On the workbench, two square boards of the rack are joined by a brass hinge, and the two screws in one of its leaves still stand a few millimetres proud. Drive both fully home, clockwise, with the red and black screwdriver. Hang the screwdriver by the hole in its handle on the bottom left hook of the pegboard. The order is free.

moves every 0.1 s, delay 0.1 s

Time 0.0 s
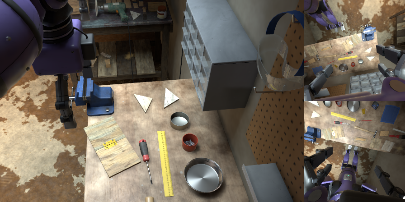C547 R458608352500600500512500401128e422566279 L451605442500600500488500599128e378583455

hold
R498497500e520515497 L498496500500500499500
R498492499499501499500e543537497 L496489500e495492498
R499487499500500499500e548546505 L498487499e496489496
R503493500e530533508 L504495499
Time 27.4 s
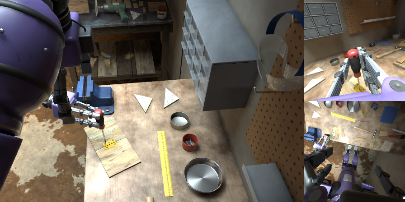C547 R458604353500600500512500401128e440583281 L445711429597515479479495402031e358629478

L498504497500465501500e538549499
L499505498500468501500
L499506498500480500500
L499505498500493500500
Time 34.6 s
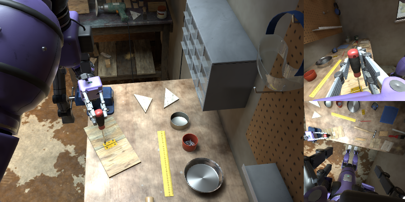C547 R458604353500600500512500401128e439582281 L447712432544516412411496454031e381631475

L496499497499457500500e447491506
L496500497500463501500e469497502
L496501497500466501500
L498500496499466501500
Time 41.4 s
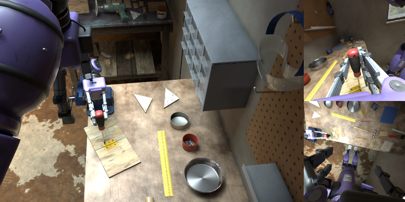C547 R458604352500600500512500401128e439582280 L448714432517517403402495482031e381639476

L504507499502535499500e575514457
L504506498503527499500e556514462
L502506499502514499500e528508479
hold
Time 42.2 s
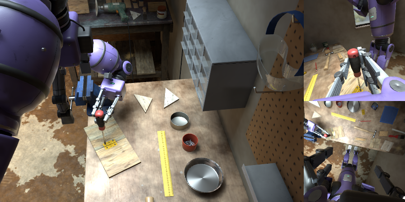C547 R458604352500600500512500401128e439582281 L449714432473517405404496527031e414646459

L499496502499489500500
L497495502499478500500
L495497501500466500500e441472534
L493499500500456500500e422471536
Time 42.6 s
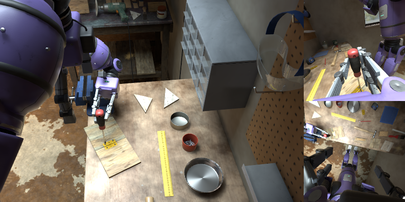C547 R459604353500600500512500401128e440582281 L449713432497516401400496502031e406640465

L493499499500451500500e412474530
L495499498500450500500e414480520
L495500498500452500500e432488510
L495499498500458501500e453492504
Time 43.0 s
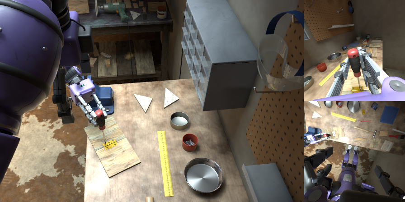C547 R458604353500600500512500401128e439582281 L447713431564515425424497435031e371630477

L496500497500464502500e474496501
L497501496499466501500
L498501496499466500500
L499501496500465500500
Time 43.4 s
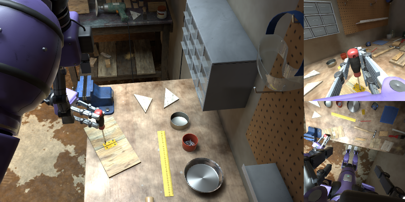C547 R458604353500600500512500401128e439582281 L445712429594516470471495404031e358628478

L499502497500465501500
L499504497500465501500e539553497
L499505498500471500500
L499506499500484500500
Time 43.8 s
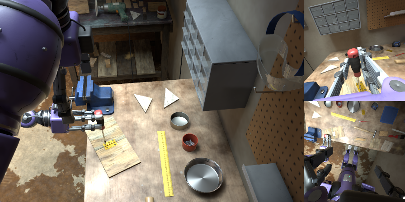C547 R458604353500600500512500401128e439582281 L445713428596517521522495402031e370644478

L500505499500496500500
L499504500500500501500
L498505500499504502500
L499506501500512502500
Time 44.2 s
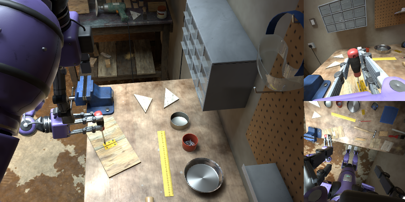C547 R458604352500600500512500401128e439582281 L445714428595517528529495404031e376653477

L499506502500521502500
L499506504500527502500
L499505504500530502500
L500505504501530502500
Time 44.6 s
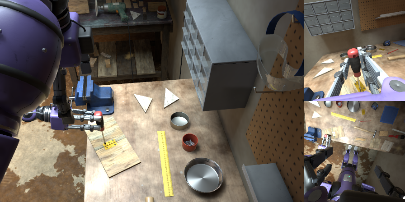C547 R458604352500600500512500401128e439582281 L444714429599516495496494400031e365640479

L500505504502530502500
L501505505502532501500
L502505505502534501500
Re500500499 L503505505502535501500e518502499
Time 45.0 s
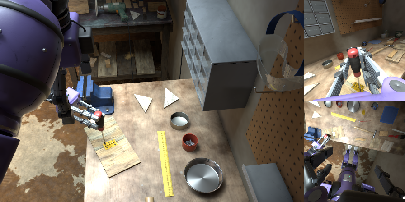C547 R458604352500600500512500401128e439582281 L445714430585516451451496413031e357630478

L504505505502536501500e530509499
L505505503502541501500e542518497
L506505503502544501500e556524492
L506506502502543500500e567526484
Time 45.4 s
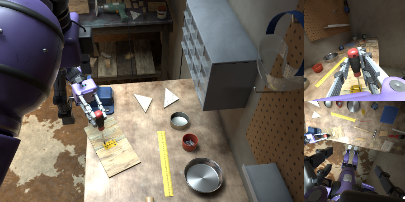C547 R458604352500600500512500401128e440583281 L446714432543516411410496456031e369634478

L505507500502541500500e579521472
L505506499503537499500e579515463
L505506498503533499500e571515458
L503506499502523499500e548513467
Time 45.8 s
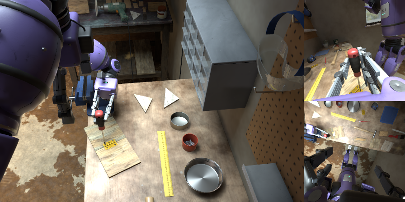C547 R458604352500600500512500401128e439582281 L449714432486517402401495513031e401643467

L501506500502511499500
hold
hold
L500505501501499499500
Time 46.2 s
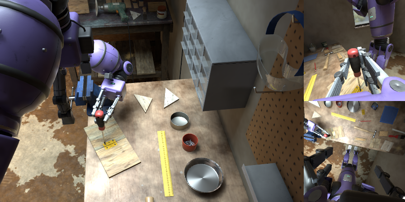C547 R458604352500600500512500401128e439582281 L449714432472517406404495528031e414646459

L500501501500496500500
L499496501499491500500
L497495502499481500500
L496497501500470500500e449474531
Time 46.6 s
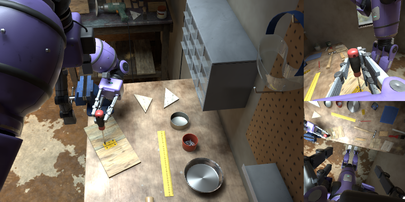C547 R459604353500600500512500401128e440582281 L449714432482516403402496517031e411644461

L493499500500459500500e428472536
L493499500500452500500e415471532
L494500499500450500500e414478523
L495500498500451501500e424484513
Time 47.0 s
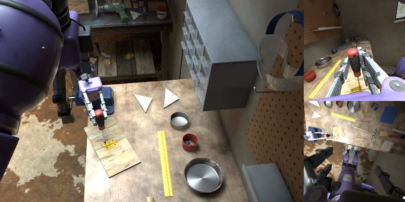C547 R458604353500600500512500401128e439582281 L447713432544515411411497455031e382632475

L496499498500456501500e446490506
R501501499 L496500497500463501500e469496502
L497501497499466501500
L498500497499466500500
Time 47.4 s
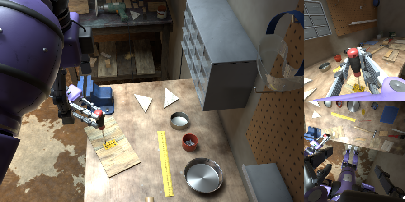C547 R458604352500600500512500401128e440582281 L445712430588515455455496411031e358628478

L498502495500465501500
L499502496500464501500
L500504497500465500500
L500505498500468500500
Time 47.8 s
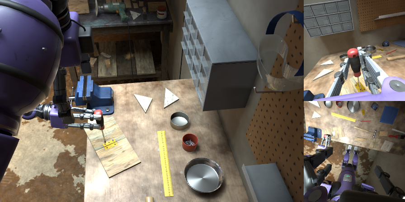C547 R458604352500600500512500401128e439582280 L445713428599516505506495400031e364637479

L500505499500480501500
L500505500
L499505500500499500500
R499500501 L498505500499502501500
